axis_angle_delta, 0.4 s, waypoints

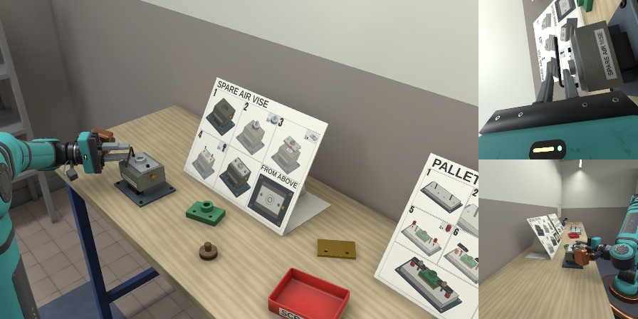R 531 281 1007, 71 -70 0, 0 0 -100, 20. Camera -73 -764 1678, 61 60 -52, 69 -72 -3

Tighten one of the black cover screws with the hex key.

position: -1.4 0.4 0.5; rotation: 0.70 0.72 0.00 15.3
